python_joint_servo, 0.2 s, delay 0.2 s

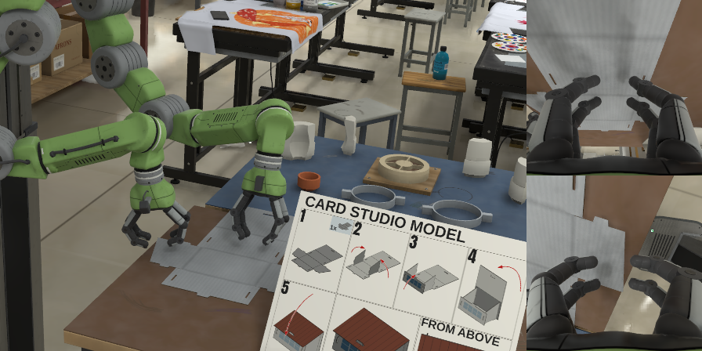R joints -16 -56 63 99 138 120 -34, 332 -130 20, 16 2 -99, -98 -15 -16, 40, tips 18 -28 130, 18 28 131, -18 28 131, -18 -28 130. L joints -22 19 24 67 146 133 -30, 529 -57 38, -4 -26 -97, 99 -14 0, 40, tips 18 28 147, 18 -28 147, -18 -28 147, -18 28 147. Torso joints 736. Base. Camera 817 -1746 897, -15 91 -39, 98 19 7
right.servo_j([-0.287, -0.976, 1.101, 1.735, 2.402, 2.101, -0.589])
right.gripper.move(0.040)
right.move_thumb(0.018, -0.028, 0.130)
right.move_index(0.018, 0.028, 0.131)
right.move_middle(-0.018, 0.028, 0.131)
right.move_ring(-0.018, -0.028, 0.130)
left.servo_j([-0.392, 0.323, 0.424, 1.161, 2.557, 2.313, -0.521])
left.gripper.move(0.040)
left.move_thumb(0.018, 0.028, 0.147)
left.move_index(0.018, -0.028, 0.147)
left.move_middle(-0.018, -0.028, 0.147)
left.move_ring(-0.018, 0.028, 0.147)
torso.move(0.736)
base.move(0.000, 0.000, 0.000)

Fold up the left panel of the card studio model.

right.servo_j([-0.271, -0.897, 1.007, 1.742, 2.409, 2.096, -0.600])
right.move_ring(-0.018, -0.028, 0.131)
left.servo_j([-0.395, 0.314, 0.433, 1.089, 2.628, 2.196, -0.462])
torso.move(0.732)
